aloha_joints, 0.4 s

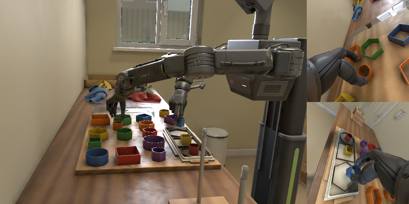R joints 79 33 -94 128 52 -59 43, 379 30 91, 1 0 -100, 49 87 0, 30, tips 12 18 104, 20 61 105, 5 60 105, -8 35 47, -18 35 43. L joints 90 7 -111 57 114 -37 -19, 628 -58 74, 0 0 -100, -50 87 0, 57, tips 13 -4 104, 20 -74 105, 6 -74 105, -9 -34 56, -18 -33 50. Torso joints 729. Base. Camera 653 1009 388, -16 -96 -22, -99 15 4
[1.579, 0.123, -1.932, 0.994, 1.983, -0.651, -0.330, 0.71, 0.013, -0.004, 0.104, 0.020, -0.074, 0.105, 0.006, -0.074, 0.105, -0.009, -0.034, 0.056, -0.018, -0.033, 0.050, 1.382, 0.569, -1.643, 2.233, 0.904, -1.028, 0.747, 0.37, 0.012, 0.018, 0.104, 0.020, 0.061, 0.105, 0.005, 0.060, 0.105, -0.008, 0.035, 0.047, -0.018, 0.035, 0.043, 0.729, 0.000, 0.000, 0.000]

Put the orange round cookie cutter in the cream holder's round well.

[1.529, 0.103, -1.952, 0.944, 2.004, -0.617, -0.379, 0.43, 0.013, -0.017, 0.104, 0.020, -0.060, 0.105, 0.006, -0.062, 0.105, -0.009, -0.034, 0.056, -0.018, -0.033, 0.049, 1.332, 0.567, -1.674, 2.213, 0.828, -1.002, 0.739, 0.18, 0.013, 0.030, 0.102, 0.020, 0.055, 0.104, 0.005, 0.054, 0.104, -0.008, 0.035, 0.048, -0.018, 0.035, 0.043, 0.731, 0.000, 0.000, 0.000]
